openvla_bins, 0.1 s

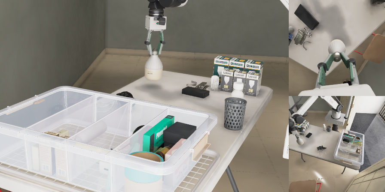R 44 -193 1792, -4 95 31, -91 9 -40, 26. Base. Camera 538, 3 -95 -31

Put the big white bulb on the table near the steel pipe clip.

128 128 128 128 128 128 0 128 128 128
